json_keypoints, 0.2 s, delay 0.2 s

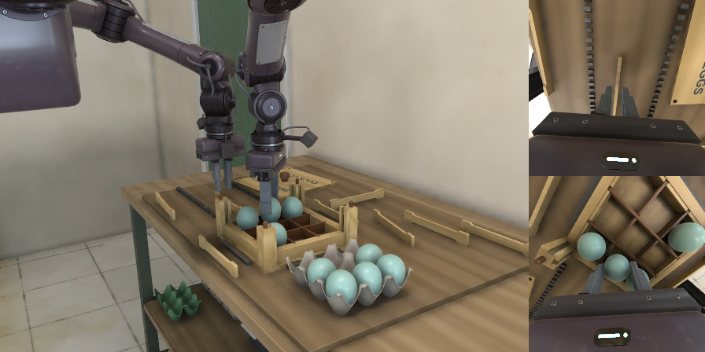R 487 -16 75, 0 0 -100, -74 -68 0, 44. L 486 199 65, 0 0 -100, 100 -6 0, 16. Base. Camera -20 -838 416, 50 82 -28, 85 -52 -3
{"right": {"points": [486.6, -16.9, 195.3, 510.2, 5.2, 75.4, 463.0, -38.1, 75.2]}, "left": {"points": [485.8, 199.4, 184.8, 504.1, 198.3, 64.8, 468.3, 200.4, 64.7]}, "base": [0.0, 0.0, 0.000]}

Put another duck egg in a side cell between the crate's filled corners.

{"right": {"points": [486.0, -16.8, 184.9, 515.2, 10.4, 65.0, 457.0, -43.2, 64.8]}, "left": {"points": [485.7, 199.5, 184.8, 504.1, 198.5, 64.9, 468.2, 200.5, 64.7]}, "base": [0.0, -0.1, 0.000]}
